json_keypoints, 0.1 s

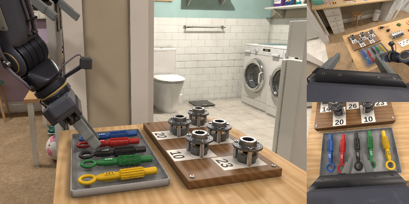R 445 -26 51, 55 0 -84, 0 -100 0, 32. L 399 225 318, 70 -37 -62, -48 -88 -2, 110. Camera 408 -646 288, 26 93 -24, 96 -27 1
{"right": {"points": [379.8, -26.1, 151.2, 445.5, -0.5, 50.8, 445.4, -52.1, 50.8]}, "left": {"points": [315.2, 268.6, 392.0, 367.7, 167.5, 316.8, 430.1, 281.6, 319.5]}}

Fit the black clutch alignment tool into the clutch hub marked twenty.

{"right": {"points": [391.6, -25.9, 135.5, 457.3, -0.3, 35.1, 457.2, -51.9, 35.1]}, "left": {"points": [315.4, 268.7, 391.8, 367.9, 167.7, 316.6, 430.3, 281.7, 319.5]}}
